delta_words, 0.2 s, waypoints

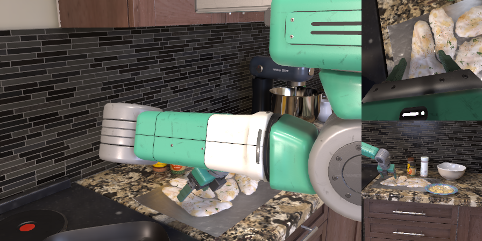R 24 465 959, -45 76 46, 71 0 70, 83. Base. Camera 502, -1 26 97, 100 2 0

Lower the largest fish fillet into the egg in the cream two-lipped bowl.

R left 2 down 4 tipnear 1 cw 1 tipright 1
